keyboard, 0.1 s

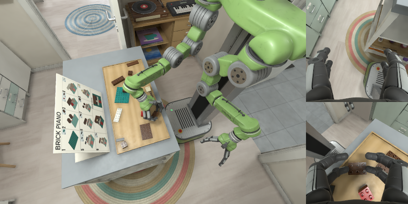R 32 771 329, 55 77 -34, -52 0 -85, 36, tips 18 -26 131, 18 26 131, -18 28 131, -18 -28 131. L 356 845 132, -45 84 -31, -55 2 84, 126, tips 18 74 147, 18 -74 147, -18 -74 147, -18 74 147. Base. Camera 835, 1 88 48, 100 -1 0

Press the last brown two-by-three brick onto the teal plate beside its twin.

R> ring 0 1 -1
